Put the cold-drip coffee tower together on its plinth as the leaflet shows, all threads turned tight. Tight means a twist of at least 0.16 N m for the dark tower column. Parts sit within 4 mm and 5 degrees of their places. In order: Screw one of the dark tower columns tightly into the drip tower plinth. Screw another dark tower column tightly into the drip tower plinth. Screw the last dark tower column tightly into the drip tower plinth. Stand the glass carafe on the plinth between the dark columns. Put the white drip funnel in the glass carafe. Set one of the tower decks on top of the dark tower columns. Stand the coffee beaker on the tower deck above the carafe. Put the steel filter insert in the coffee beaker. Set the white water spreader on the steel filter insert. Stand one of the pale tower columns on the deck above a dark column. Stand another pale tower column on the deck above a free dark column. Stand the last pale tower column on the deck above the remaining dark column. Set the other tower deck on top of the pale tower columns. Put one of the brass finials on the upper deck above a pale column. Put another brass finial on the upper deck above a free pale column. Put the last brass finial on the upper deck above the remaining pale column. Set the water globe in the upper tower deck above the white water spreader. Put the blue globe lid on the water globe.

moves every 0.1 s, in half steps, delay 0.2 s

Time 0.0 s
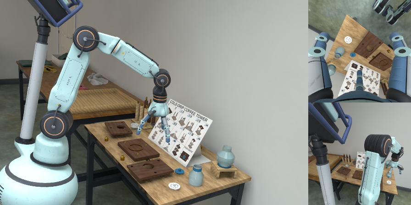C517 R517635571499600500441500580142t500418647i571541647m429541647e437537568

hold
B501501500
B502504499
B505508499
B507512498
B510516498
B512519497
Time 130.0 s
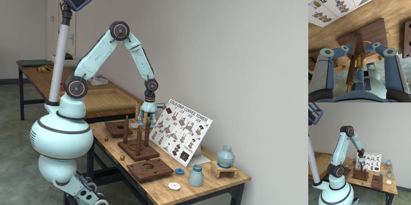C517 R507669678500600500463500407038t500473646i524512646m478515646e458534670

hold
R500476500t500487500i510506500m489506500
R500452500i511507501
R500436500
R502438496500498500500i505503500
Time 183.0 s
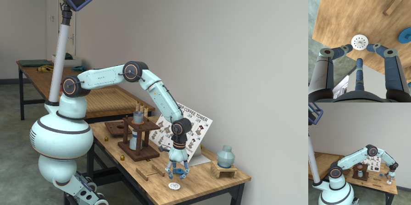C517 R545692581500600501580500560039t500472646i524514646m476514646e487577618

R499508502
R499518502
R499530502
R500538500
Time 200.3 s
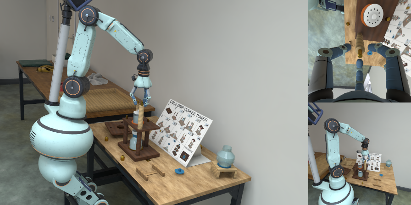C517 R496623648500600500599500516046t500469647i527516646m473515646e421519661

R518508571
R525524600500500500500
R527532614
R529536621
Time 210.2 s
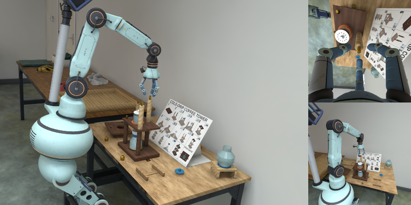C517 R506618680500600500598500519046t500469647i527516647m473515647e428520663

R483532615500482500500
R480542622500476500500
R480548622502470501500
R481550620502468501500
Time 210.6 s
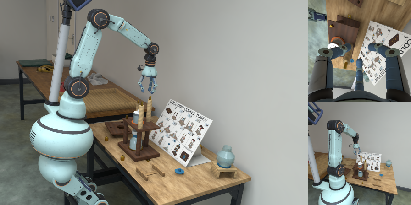C517 R502622702501600499595500531046t500469647i527516647m473515647e431521667

R482552618502466501500
R479554619502462501500
R479552619502462501500
R481552620502462501500
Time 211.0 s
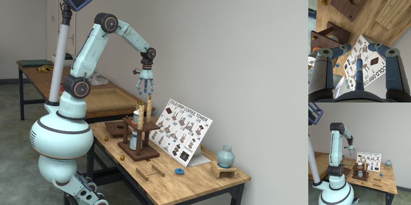C517 R498633728500600499585500553046t500469647i527516647m473515647e439526677

R481552620502462501500
R481554620503466499500
R481554620503470499500
R481554620502474501500
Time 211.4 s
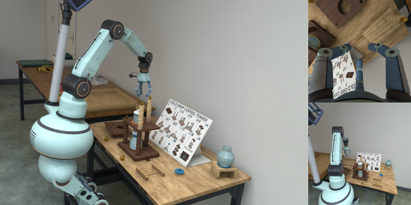C517 R493644754500600499567501575046t500469647i527516647m473515647e446536693

R482552618502480501500
R482550612503484499500
R486540590503490499500
R491528561502494501500
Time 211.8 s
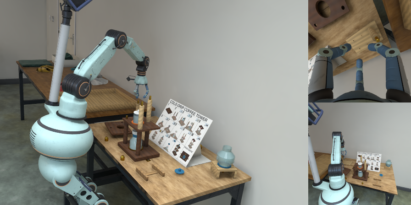C517 R488655780500600499553501585046t500469647i527516647m473515647e449550711

R497516532
R500506511
hold
hold
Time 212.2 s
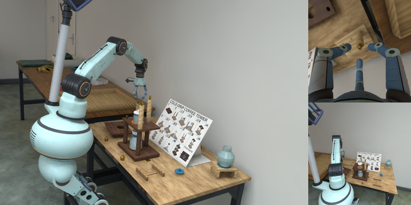C517 R486660791500600499549501587046t500469647i527516647m473515647e449562721

R501512498
R501526498
R500534500
R500538500
R500538500
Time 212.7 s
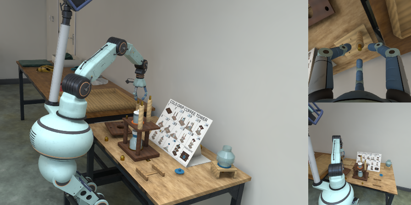C517 R486663791500600500549500587046t500469647i527516647m473515647e450563721

R500538500
R500536500
R500532500
R500518500
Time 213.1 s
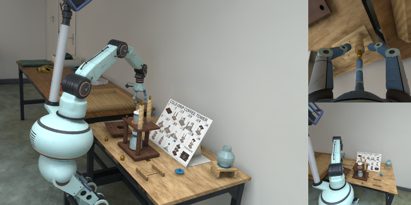C517 R486671791500600500549500587046t500469647i527516647m473515647e451566723

hold
hold
hold
Rt500506500i495497500m506497500
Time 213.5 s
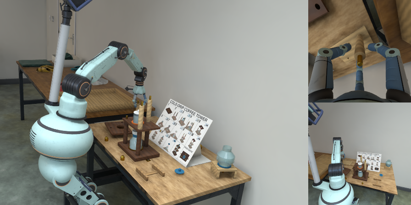C517 R486675791500600500549500587046t500469647i527516647m473515647e452569724

Rt500512500i490494500m511494500
Rt500512500i490494500m511494500
Rt500511500i489494500m510494500
Rt500504499i495497498m505497498
Rt500510495i487492493m514492492
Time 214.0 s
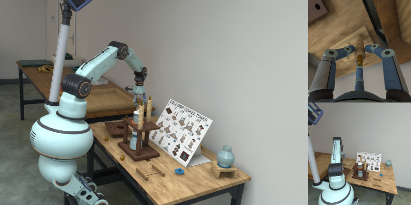C517 R486675791500600500549500587025t500480647i519511647m482510647e452569724

R500500500t500518490i478487485m523487484
Rt500521488i475486483m526485482
R500496500m525486483
R500484500
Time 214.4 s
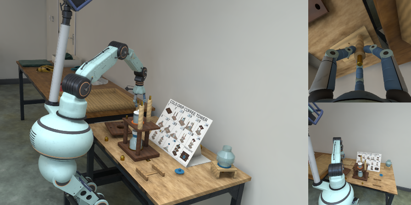C517 R486675791500600500549500587021t500482646i517509646m485509646e452569724

R501470498
R506466485m524485484
R513468469
R524470445
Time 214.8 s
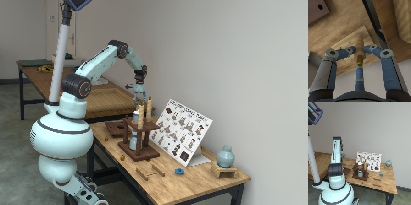C517 R486671791500600500549500587021t500482646i517510646m485509646e451567723

R531472428
R526478435
R517486455
R510494476
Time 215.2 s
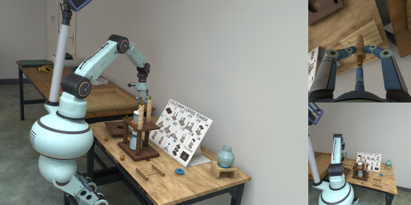C517 R492665778500600500549500587021t500482646i517510646m485509646e452558716

hold
hold
hold
B499500500
B492499500
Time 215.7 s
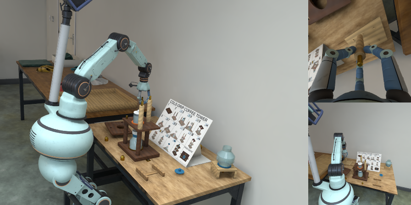C517 R494664774500600500549500587021t500482646i517510646m485509646e453554712

B480496500
B466494500
B454492500
B446491500
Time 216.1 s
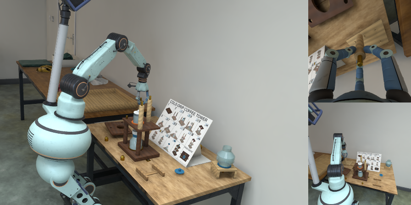C517 R490664771499600500549501587021t500482646i517510646m485509646e450555710

B441490500
B441490500
B444490499
B451491499
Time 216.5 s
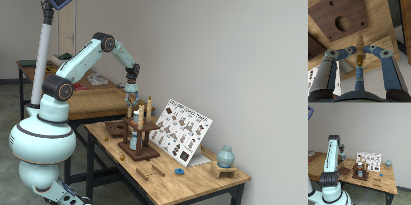C517 R474664757500600500549500587021t500482646i517510646m485509646e433555695

B461493500
B474496500
B488498500
hold
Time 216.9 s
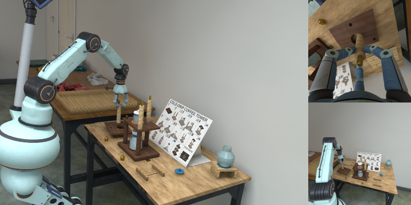C517 R455663740500600500549500587021t500482646i517510646m485509646e417554680

hold
hold
hold
hold
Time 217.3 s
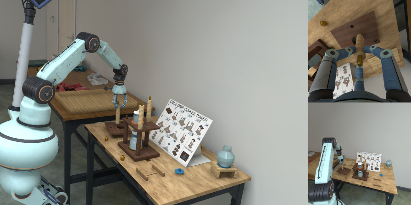C517 R455664740500600500549500587021t500482646i517510646m485509646e414554678

hold
R508484482
R518466458
R530442430
